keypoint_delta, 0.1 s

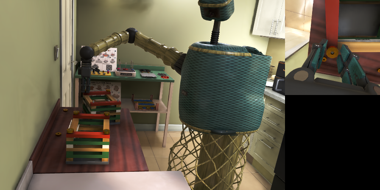R -327 460 1567, 0 100 -1, 13 0 -99, 37. Base. Camera 626, 2 29 96, 100 -9 0

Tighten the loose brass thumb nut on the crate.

R499501500506499463497499536 B500500500
